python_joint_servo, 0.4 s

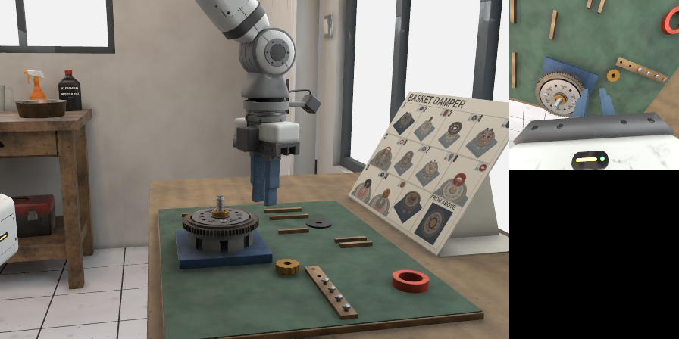R joints -22 35 103 0 43 -13, 554 201 945, -1 0 -100, 58 -81 0, 20. Torso joints 539. Base. Camera 522 -593 1155, 2 98 -21, 100 -2 0
arm.servo_j([-0.386, 0.604, 1.801, 0.001, 0.745, -0.233])
arm.gripper.move(0.020)
torso.move(0.539)
base.move(0.000, 0.000, 0.000)

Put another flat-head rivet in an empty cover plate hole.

arm.servo_j([-0.294, 0.675, 1.735, -0.001, 0.737, -0.631])
